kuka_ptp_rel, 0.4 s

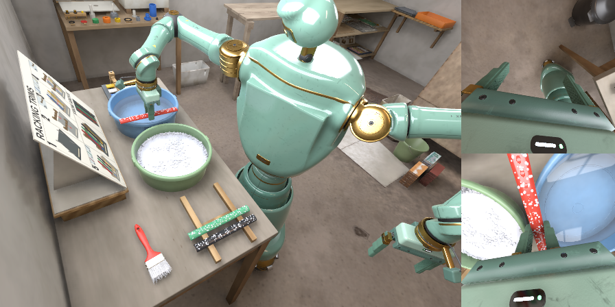R joints 86 99 -81 132 -124 102 21, 327 -427 907, 0 -1 -100, -35 -94 1, 23. L joints 42 120 -47 130 124 -76 58, 300 470 936, 1 0 -100, 34 -94 0, 110. Torso joints 255. Base. Camera 818 209 1520, -63 -33 -70, -59 79 15

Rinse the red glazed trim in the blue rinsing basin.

R: PTP_REL {A1 0.95, A2 12.68, A3 -3.72, A4 -4.55, A5 4.30, A6 -5.22, A7 -15.10}
R: GRIP(0.0)
L: PTP_REL {A1 -0.20, A2 -0.26, A3 0.01, A4 -0.10, A5 -0.22, A6 0.02, A7 0.13}
SET_torso({t1 1.1})
